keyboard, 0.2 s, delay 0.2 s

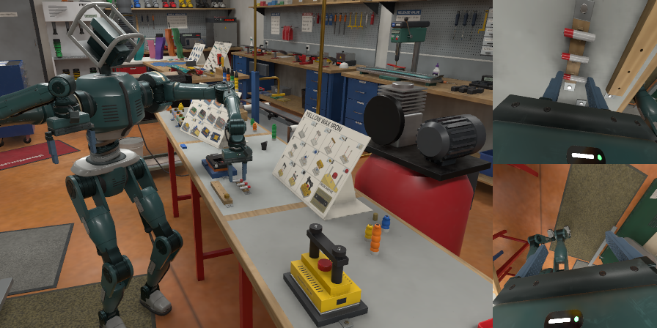R -529 390 1119, 0 100 0, -65 0 -76, 110. L -41 598 1412, 0 100 1, -96 0 -29, 43. Base. Camera 622, 0 36 93, 100 1 0

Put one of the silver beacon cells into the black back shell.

L> a3 r23 w6 x10
